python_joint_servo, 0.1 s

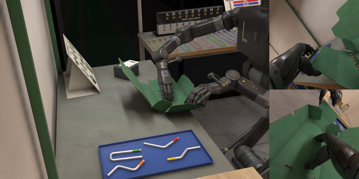R joints 69 28 -81 76 101 -56 -52, 504 -44 865, 2 3 -100, 3 100 3, 96, tips 15 -13 122, 21 106 124, 3 106 125, -13 107 122, -28 104 102. L joints 11 37 -36 128 -38 -77 69, 468 248 951, 65 24 -72, -67 -27 -69, 73, tips 14 -1 124, 21 -90 125, 4 -89 125, -12 -90 121, -28 -92 108. Torso joints 320. Base. Camera 959 1402 1646, -17 -88 -44, -98 21 -6
right.servo_j([1.213, 0.493, -1.406, 1.319, 1.764, -0.980, -0.909])
right.gripper.move(0.096)
right.move_thumb(0.015, -0.013, 0.122)
right.move_index(0.021, 0.106, 0.124)
right.move_middle(0.003, 0.106, 0.125)
right.move_ring(-0.013, 0.107, 0.122)
right.move_little(-0.028, 0.104, 0.102)
left.servo_j([0.191, 0.639, -0.635, 2.238, -0.666, -1.338, 1.204])
left.gripper.move(0.073)
left.move_thumb(0.014, -0.001, 0.124)
left.move_index(0.021, -0.090, 0.125)
left.move_middle(0.004, -0.089, 0.125)
left.move_ring(-0.012, -0.090, 0.121)
left.move_little(-0.028, -0.092, 0.108)
torso.move(0.320)
base.move(0.000, 0.000, 0.000)

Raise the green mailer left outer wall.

right.servo_j([1.196, 0.482, -1.418, 1.296, 1.763, -0.986, -0.932])
right.gripper.move(0.089)
right.move_thumb(0.012, -0.006, 0.123)
right.move_index(0.021, 0.107, 0.124)
right.move_middle(0.006, 0.100, 0.127)
right.move_ring(-0.013, 0.107, 0.121)
right.move_little(-0.028, 0.105, 0.102)
left.servo_j([0.329, 0.521, -0.632, 2.282, -0.517, -1.527, 1.002])
left.gripper.move(0.057)
left.move_thumb(0.016, -0.007, 0.125)
left.move_middle(0.004, -0.090, 0.125)
